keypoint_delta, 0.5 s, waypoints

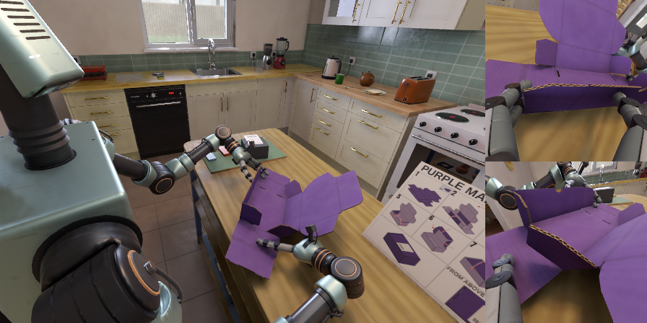R 141 578 520, -52 26 81, 85 6 52, 126, tips 0 -87 139, 12 75 145, -12 73 146. L 81 544 777, 66 49 -57, -44 -36 -82, 120, tips 0 78 140, 12 -59 146, -12 -58 146. Base. Camera 1473, 1 52 85, 100 -3 0

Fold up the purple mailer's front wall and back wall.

R500500500500501500499500501t500500500i500498501m500499500 L523538507539530569464471434t500447504i500526502m500528500 B500500500
